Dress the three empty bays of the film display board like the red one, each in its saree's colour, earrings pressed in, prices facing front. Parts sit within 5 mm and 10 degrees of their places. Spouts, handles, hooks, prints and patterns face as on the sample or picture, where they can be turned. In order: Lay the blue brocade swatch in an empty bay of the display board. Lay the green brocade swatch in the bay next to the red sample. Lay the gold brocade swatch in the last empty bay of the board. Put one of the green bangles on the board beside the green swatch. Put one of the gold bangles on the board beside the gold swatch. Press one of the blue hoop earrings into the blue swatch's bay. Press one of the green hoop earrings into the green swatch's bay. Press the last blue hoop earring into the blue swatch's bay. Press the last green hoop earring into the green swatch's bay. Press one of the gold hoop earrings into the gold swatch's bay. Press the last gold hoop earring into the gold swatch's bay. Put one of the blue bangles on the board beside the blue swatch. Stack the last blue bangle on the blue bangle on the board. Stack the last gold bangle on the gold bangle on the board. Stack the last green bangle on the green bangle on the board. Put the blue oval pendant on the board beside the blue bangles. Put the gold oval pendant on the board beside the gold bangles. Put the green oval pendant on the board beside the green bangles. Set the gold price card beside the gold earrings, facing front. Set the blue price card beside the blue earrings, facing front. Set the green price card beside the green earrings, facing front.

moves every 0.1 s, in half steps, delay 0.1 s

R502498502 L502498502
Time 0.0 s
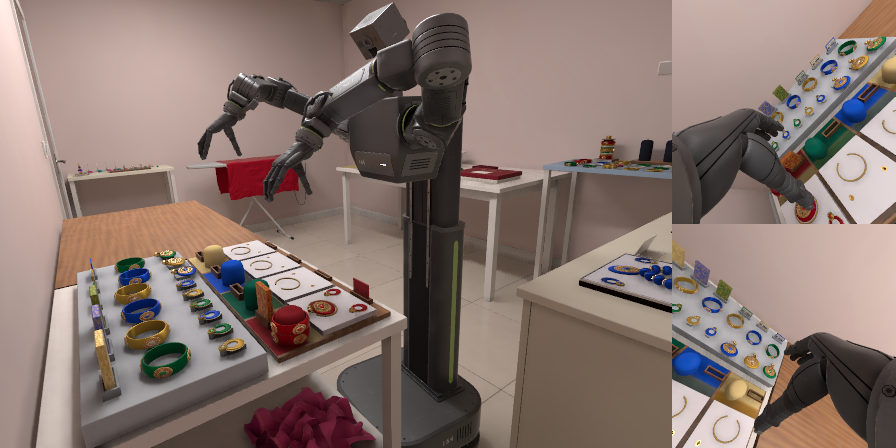C516 R417520522500600500411500454080t513490603i518589604m503590605r489590602l476588586e448474608 L471540462500600500589500546080t513510603i518411604m503410605r489410602l476412586e546475423

R502494502 L502494502
R502480502e500482498 L502480502e498482500
R502462500e500464498 L502462500e498464500
R502444500e499450496 L502446500e500450500
R504438501e500448498 L502440502e500448500
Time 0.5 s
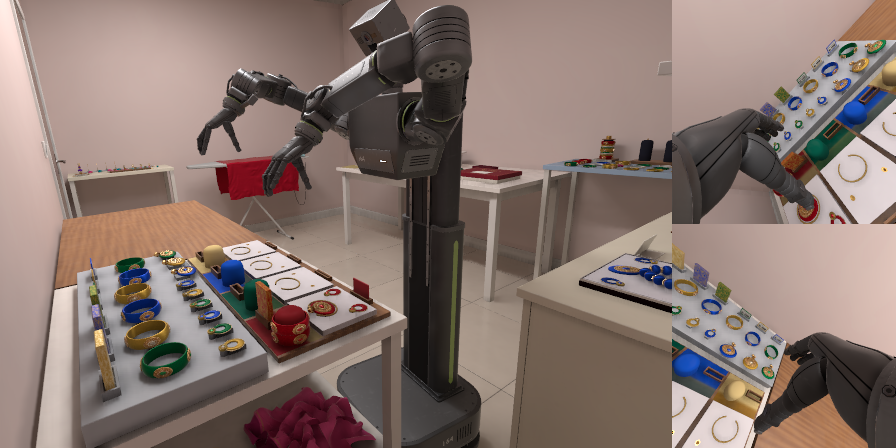C516 R417515522500600500411500454080t513490603i518589604m503590605r489590602l476588586e448469608 L471534462500600500589500546080t513510603i518411604m503410605r489410602l476412586e547470423

R504442501e500448498 L502442502e500448500
R502446502e500448498 L502444502e500448500
R500450502e498450498 L502450500e498450500
R500460502e498454498 L502460500e494454499
R502476502e496470499 L502476502e494470499
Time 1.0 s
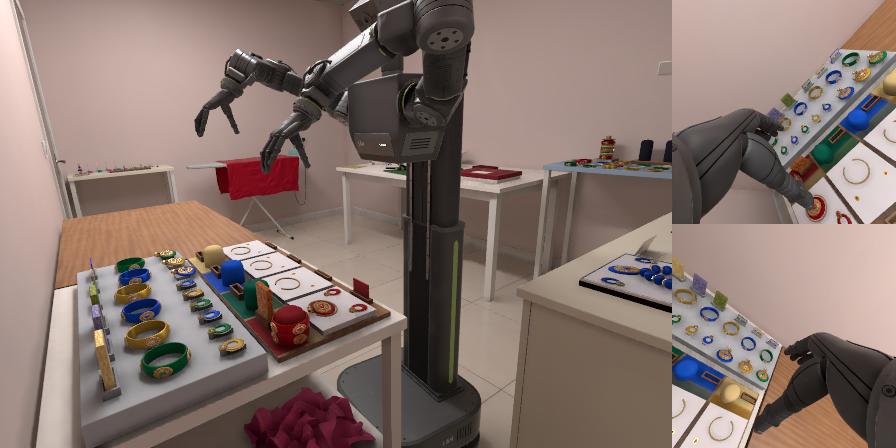C516 R417503522500600500411500454080t513490603i518589604m503590605r489590602l476588586e448458608 L471523462500600500589500547080t513510603i518411604m503410605r489410602l476412586e547459423

hold
L502498502
R502498500
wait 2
B500500499
B500503492
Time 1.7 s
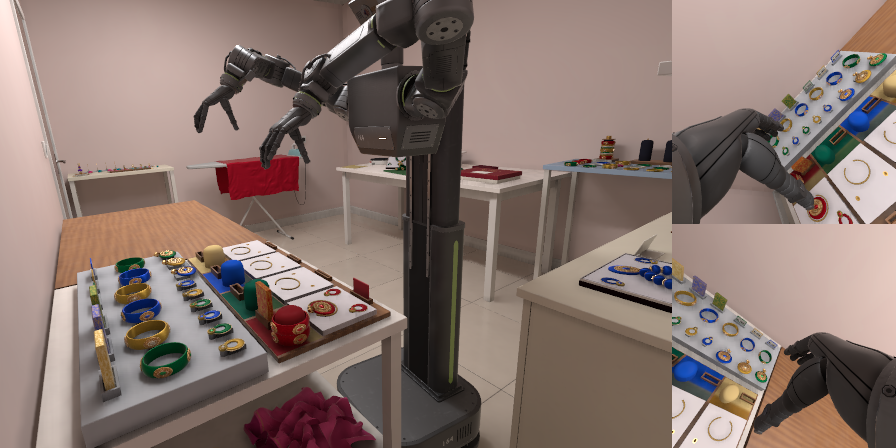C516 R417502522500600500411500454080t513490603i518589604m503590605r489590602l476588586e448456608 L471522462500600500589500546080t513510603i518411604m503410605r489410602l476412586e546457423

B501508479
B502513464
B502517451
B503521440
B504524433
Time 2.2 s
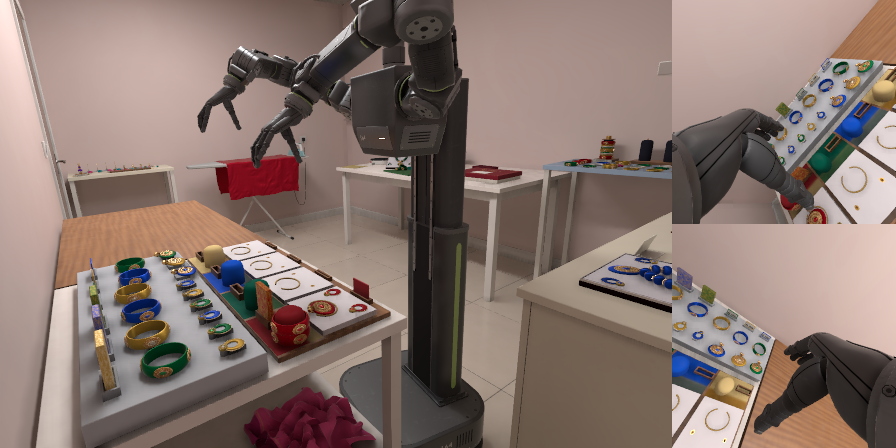C516 R417502533500600500406500465080t513490603i518589604m503590605r489590602l476588586e460456616 L463522467500600500594500535080t513510603i518411604m503410605r489410602l476412586e530457419

B504525429
B504525428
B504524431
B504522437
B503519447
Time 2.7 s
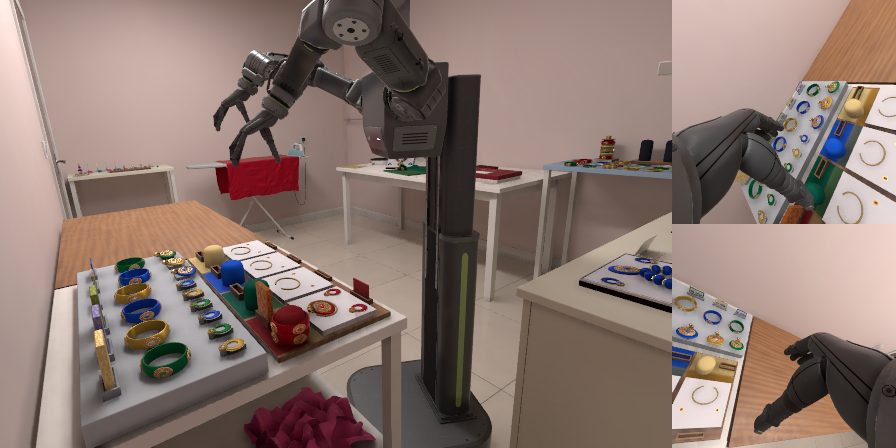C516 R421502556500600500400500491080t513490603i518589604m503590605r489590602l476588586e485456625 L449522480500600500600500510080t513510603i518411604m503410605r489410602l476412586e501457416

B502515458
B501510472
B500505487
hold
hold
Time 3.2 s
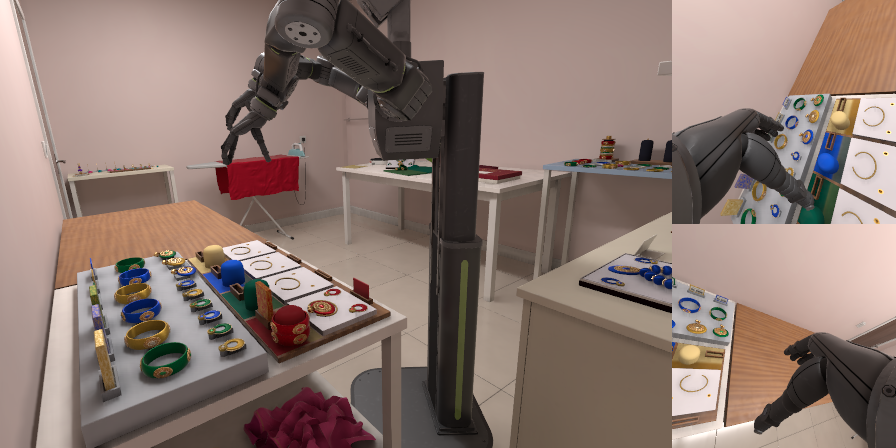C516 R425502565500600500400500502080t513490603i518589604m503590605r489590602l476588586e494456626 L444522487500600500600500498080t513510603i518411604m503410605r489410602l476412586e491457417

hold
hold
hold
hold
L500500500502500500500
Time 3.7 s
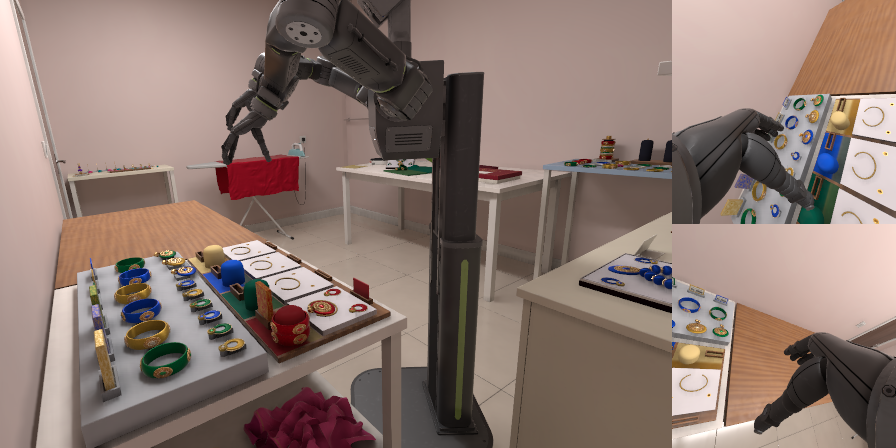C516 R425502565500600500400500502080t513490603i518589604m503590605r489590602l476588586e494456626 L444522487500600500600500498080t513510603i518411604m503410605r489410602l476412586e491457417

L493502505506500499500
L478504512514500498500e491528493
L462510514522498497500e486550486
L443516509532496497500e487570480
L425522500538492498500e490584475
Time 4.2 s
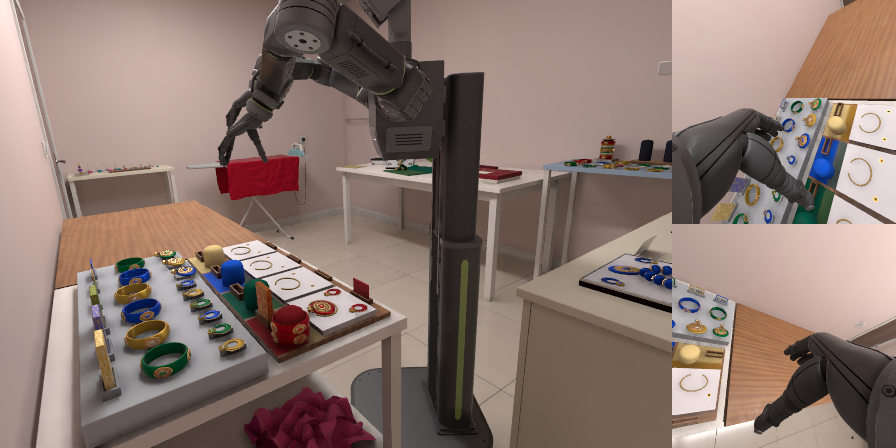C516 R425502565500600500400500502080t513490603i518589604m503590605r489590602l476588586e494456626 L439523489502600509600498499080t513510603i518411604m503410605r489410602l476412586e490464415

L412530482542488499500e498596472
L400540455545482501500e507606468
L394554420543474503500e519608467
Re497498496 L394570379537468506500e535606464
L404586341530462507500e549602464
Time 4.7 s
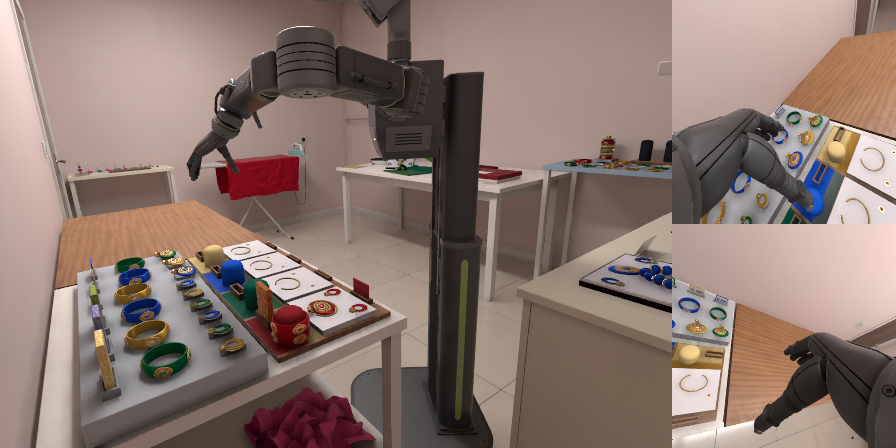C516 R425502565500600500400500502080t513490603i518589604m503590605r489590602l476588586e494455626 L418531482500592540599496510080t513510603i518411604m503410605r489410602l476412586e492486408

L423596308522458509500e556592467
L448602286512454510500e564576468
L475600275502456512500e562560472
L498592280494460511500e561546476
L516578295489464508500e555530479
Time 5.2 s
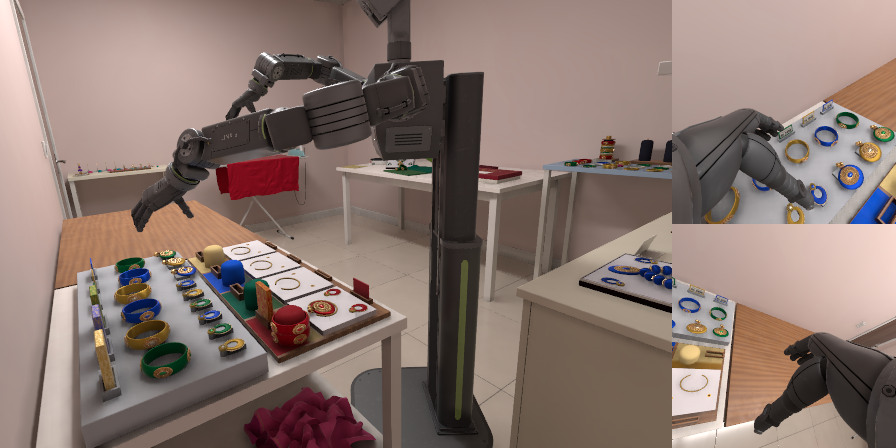C516 R425502565500600500400500502080t513490603i518589604m503590605r489590602l476588586e494455626 L403552439480586548592499539080t513510603i518411604m503410605r489410602l476412586e505502401

L526560322487470506500e546522485
L528542360486476504500e535514488
L523526405490484504500e521506493
L516514449e510504496
Le504504499
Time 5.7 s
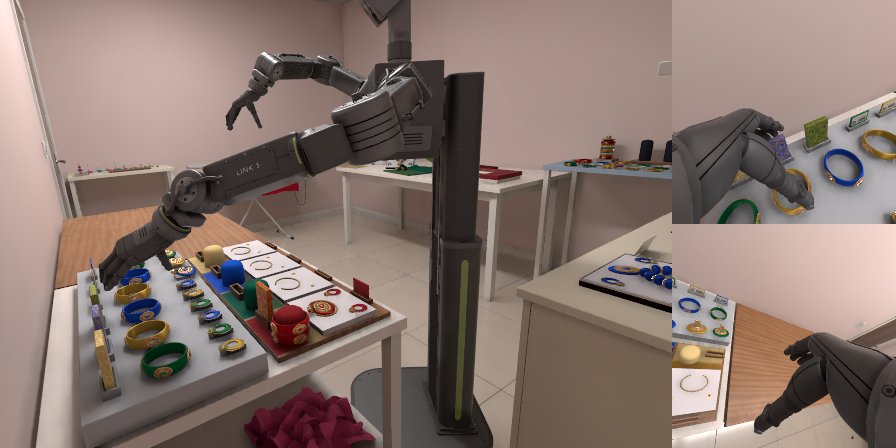C516 R425502565500600500400500502080t513490603i518589604m503590605r489590602l476588586e494456626 L408564406469588537583506555080t513510603i518411604m503410605r489410602l476412586e513504398

hold
hold
hold
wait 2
L503496504
L505494503
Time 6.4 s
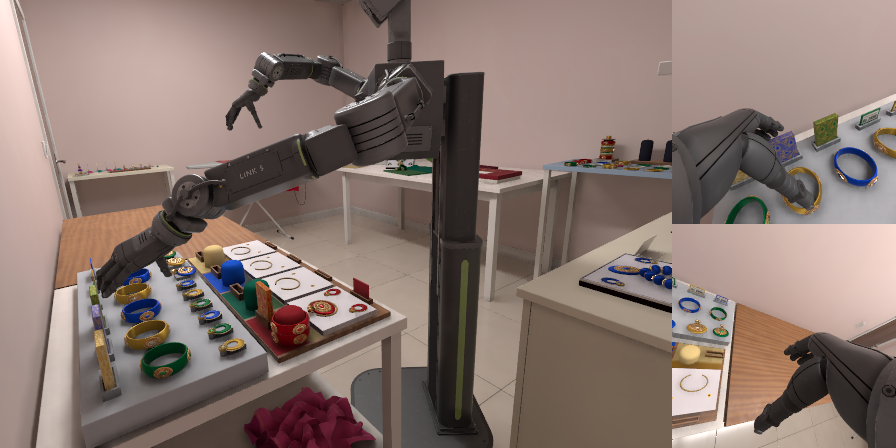C516 R425502565500600500400500502080t513490603i518589604m503590605r489590602l476588586e494456626 L408564404469588536583507556080t513510603i518411604m503410605r489410602l476412586e513505398

hold
hold
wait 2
Lr500502500
Li501500500m501500500r500521501l501508504
Li502500500r501546487l503534504
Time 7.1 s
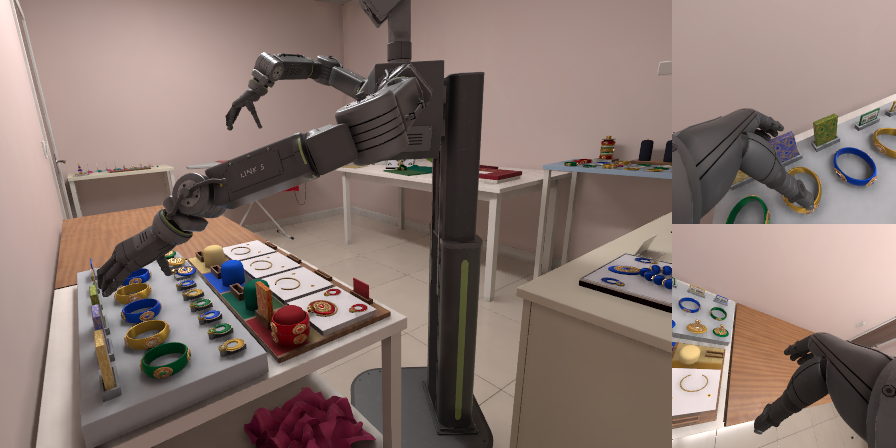C516 R425502565500600500400500502080t513490603i518589604m503590605r489590602l476588586e494456626 L409564404469588536583507556080t513510603i518411604m503410605r489412602l476412586e514504398

Lm502500500r502550465l506552486
Lr502533455l505544465
Ll503521463
Ll500503479
Ll500500493
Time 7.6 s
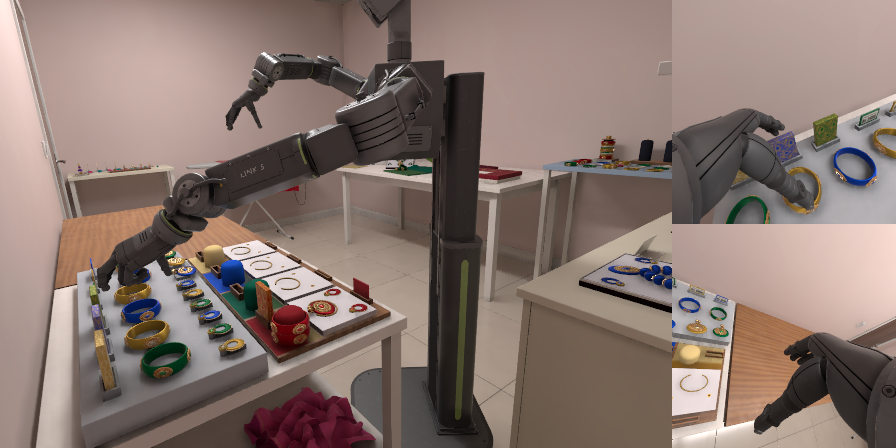C516 R425502565500600500400500502080t513490603i518589604m503590605r489590602l476588586e494456626 L409564404469588536583507556080t513510603i520411604m505410605r492466558l482468556e514504398

L498498500t500497501i500506501m500503500r500500498l500500496
L482498489t500491501i500512501m500509500
L462500476498500500500t500489501i500514501m500512500
L441504461t500488500i500512500m500512500
L430510454t500489500i500511500m500512500
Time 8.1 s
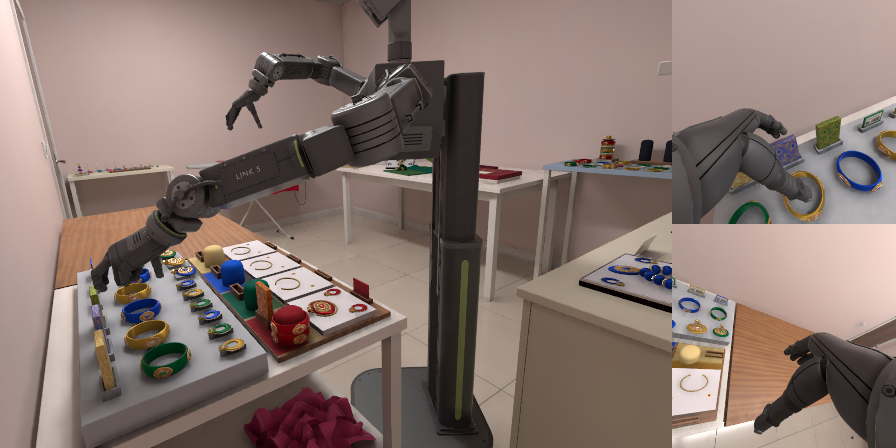C516 R425502565500600500400500502080t513490603i518589604m503590605r489590602l476588586e494456626 L404564402469588536583507556066t513501605i520424606m505420605r492466556l482467550e508507401

L433516458t500488500i500511500m500512500
L448522466t500486500i500510500m500512500
L471524480t500490500i500505500m500505500
L489522492t500497500i500503500m500505500
Lt500501500m500501500
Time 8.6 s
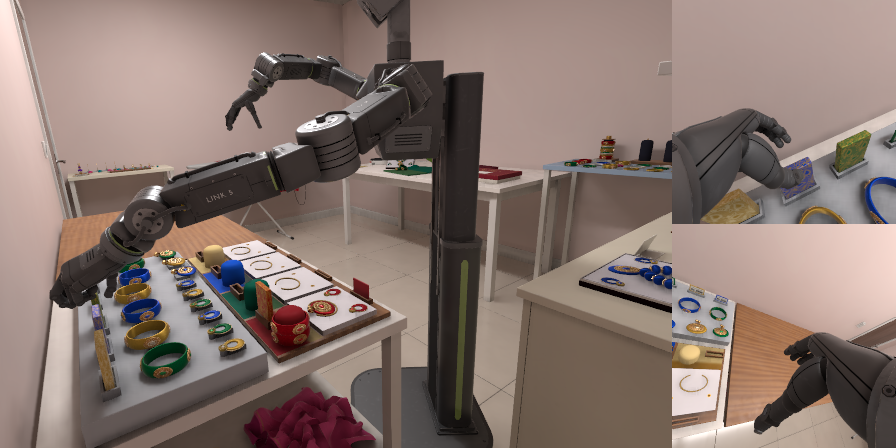C516 R425502565500600500400500502080t513490603i518589604m503590605r489590602l476588586e494456626 L392568394469588536583507556034t513484605i520438606m505435605r492466556l482467550e495513411

L502504500t500495499i500505499m500504499r500500499l501500499
Lt500498500i500501500m500502500r500501500l501500500
Lt500495499i500502499m500503499r500500499
Lt500501500i500498500m500500501r500500501
hold
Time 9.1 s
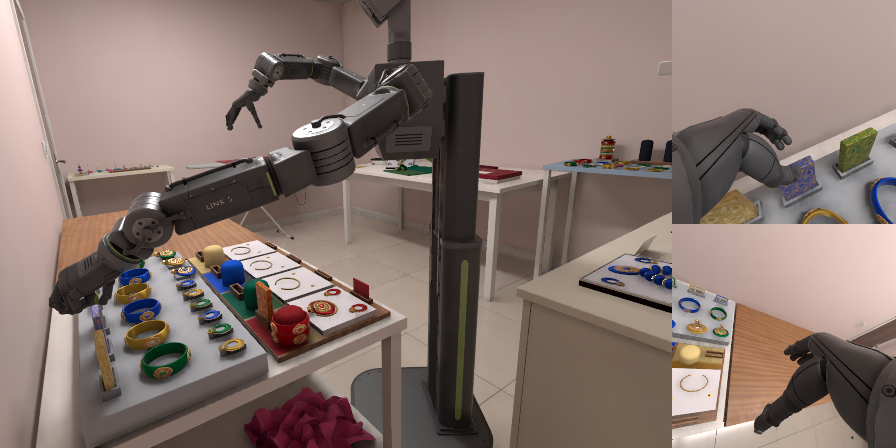C516 R425502565500600500400500502080t513490603i518589604m503590605r489590602l476588586e494456626 L392570393469588535583507556029t513481604i520440605m505439605r492466556l483467550e495513411

hold
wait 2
L509498507r500500499
L516498510
L516496510
hold
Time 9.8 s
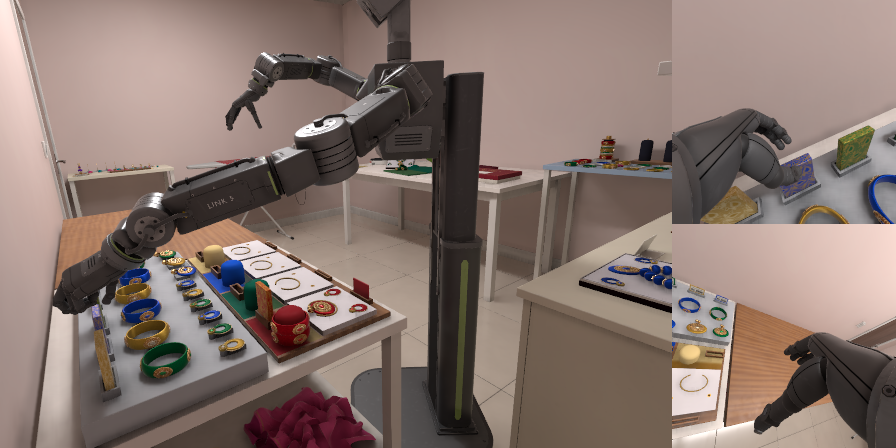C516 R425502565500600500400500502080t513490603i518589604m503590605r489590602l476588586e494456626 L393570394468588535583507556031t513483604i520439605m505439606r492466555l483467550e497513409

hold
hold
L502498502
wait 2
L504520501t500498500i500502500m500504499
L505538503t500496500i500504500m500506499
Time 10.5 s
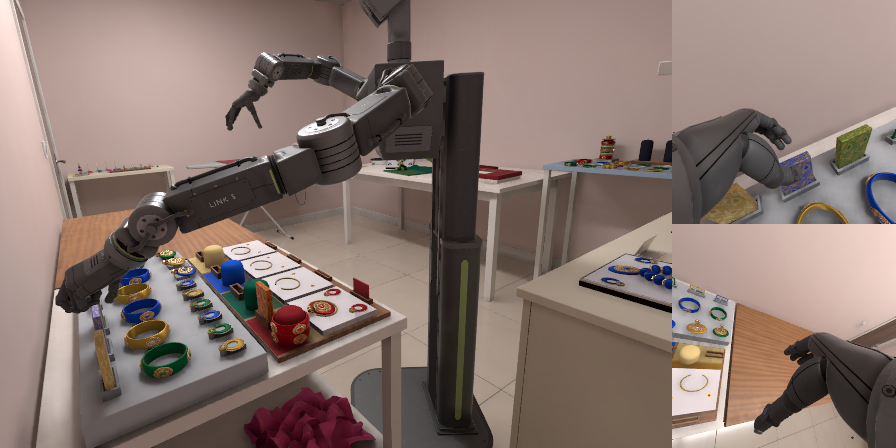C516 R425502565500600500400500502080t513490603i518589604m503590605r489590602l476588586e494456626 L394570394469588535583507556031t513483604i520439605m505439606r492466555l483467550e497513409

L503540504t500496500
L501528504t500496500i500504500m500505500
L502514502t500497500i500504500m500504500
Lt500497500i500504500m500504500
Lt500496500i500504500m500505500
